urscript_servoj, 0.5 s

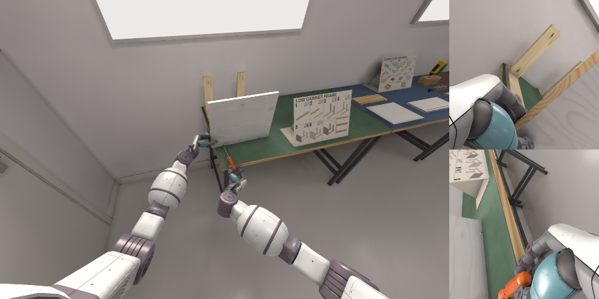R joints 27 19 -57 93 139 66 24, 682 -22 811, 94 33 -3, 25 -75 -61, 6, tips 21 43 152, 35 77 154, 8 62 150. L joints 32 11 -14 69 75 -19 20, 860 96 861, 44 -87 -24, -89 -45 0, 12, tips 22 -43 152, 33 -74 155, 9 -75 154. Torso joints 555. Base. Head 2 46. Camera 128 3 1536, 69 3 -72, 4 -100 0
servoj([0.4755, 0.3402, -0.9980, 1.6212, 2.4185, 1.1570, 0.4201]) # right
rq_move(241) # right
set_thumb([0.021, 0.043, 0.152]) # right
set_index([0.035, 0.077, 0.154]) # right
set_middle([0.008, 0.062, 0.150]) # right
servoj([0.5505, 0.1986, -0.2451, 1.2121, 1.3177, -0.3269, 0.3411]) # left
rq_move(229) # left
set_thumb([0.022, -0.043, 0.152]) # left
set_index([0.033, -0.074, 0.155]) # left
set_middle([0.009, -0.075, 0.154]) # left
set_torso([0.555])
set_base([0.000, 0.000, 0.0000])
set_head([0.0365, 0.8016])

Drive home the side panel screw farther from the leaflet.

servoj([0.4930, 0.3347, -1.0368, 1.5901, 2.3384, 1.1937, 0.3839]) # right
rq_move(238) # right
set_thumb([0.020, 0.043, 0.152]) # right
set_index([0.036, 0.078, 0.154]) # right
set_middle([0.008, 0.064, 0.151]) # right
servoj([0.5471, 0.1987, -0.2449, 1.2212, 1.3070, -0.3285, 0.3528]) # left
rq_move(254) # left
set_thumb([0.024, -0.066, 0.143]) # left
set_index([0.031, -0.057, 0.148]) # left
set_middle([0.008, -0.059, 0.146]) # left
set_base([0.000, 0.000, -0.0002])
